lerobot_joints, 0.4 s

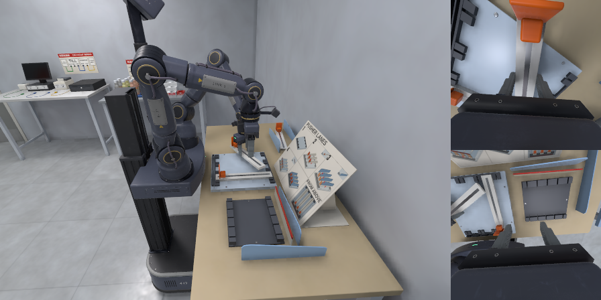R joints -21 4 -18 105 -20 73 9, 380 -260 1092, 0 0 -100, 0 -100 0, 60. L joints -18 42 7 112 -37 41 -7, 396 57 888, 0 0 -100, 88 47 0, 43. Torso joints 537. Base. Camera 281 -960 1500, 1 86 -50, 100 -3 -4
{"right_j1.pos": -21.0, "right_j2.pos": 4.4, "right_j3.pos": -17.8, "right_j4.pos": 105.1, "right_j5.pos": -19.6, "right_j6.pos": 73.0, "right_j7.pos": 9.2, "right_grip.pos": 55, "left_j1.pos": -17.8, "left_j2.pos": 42.0, "left_j3.pos": 6.9, "left_j4.pos": 111.8, "left_j5.pos": -37.1, "left_j6.pos": 40.9, "left_j7.pos": -7.5, "left_grip.pos": 39, "t1.pos": 537.1, "forward.pos": 0.0, "left.pos": 0.0, "turn_left.pos": 0.0}

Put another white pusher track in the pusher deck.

{"right_j1.pos": -20.9, "right_j2.pos": 4.4, "right_j3.pos": -17.8, "right_j4.pos": 105.1, "right_j5.pos": -19.6, "right_j6.pos": 73.0, "right_j7.pos": 9.2, "right_grip.pos": 55, "left_j1.pos": -30.5, "left_j2.pos": 44.2, "left_j3.pos": -0.2, "left_j4.pos": 111.5, "left_j5.pos": -27.9, "left_j6.pos": 38.3, "left_j7.pos": 26.0, "left_grip.pos": 28, "t1.pos": 537.1, "forward.pos": 0.0, "left.pos": -0.1, "turn_left.pos": 0.0}
